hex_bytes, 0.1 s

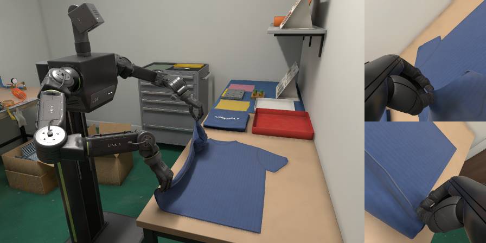R -90 599 845, -23 97 7, 92 24 -30, 0, tips 14 43 101, 19 48 106, 3 44 105, -11 40 102, -23 41 92. L 61 500 1292, 6 100 -1, -95 6 31, 0, tips 14 -38 102, 18 -49 105, 4 -47 104, -10 -44 102, -23 -46 92. Base. Camera 1496, -1 37 93, 100 2 0

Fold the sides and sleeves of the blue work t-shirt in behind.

7F97CF7F87DA8027FFFFF8008008008008008008008008008008008008008008007F486B7EC800800800FEC800800800800800800800800800800800800800800800800800800
